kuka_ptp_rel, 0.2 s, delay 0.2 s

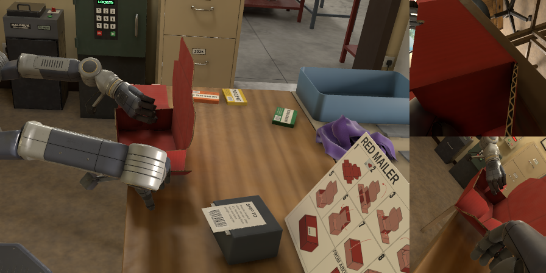R joints 43 58 -52 38 92 -92 -114, 560 -293 68, 19 22 -96, -10 97 21, 31, tips 15 24 125, 21 70 126, 4 70 125, -13 70 122, -28 73 109. L joints 45 7 -52 85 56 -30 -130, 583 117 49, 90 15 -40, -16 99 0, 0, tips 16 -37 106, 20 -51 106, 7 -45 62, -10 -43 55, -22 -42 51. Torso joints 607. Base. Camera 549 -1104 675, 12 86 -49, 99 -9 9

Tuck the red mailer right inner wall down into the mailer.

R: PTP_REL {A1 -1.57, A2 0.26, A3 0.73, A4 2.63, A5 0.70, A6 -1.22, A7 4.99}
R: GRIP(31.6)
L: PTP_REL {A1 -0.03, A2 0.03, A3 0.00, A4 -0.01, A5 -0.03, A6 0.02, A7 0.06}
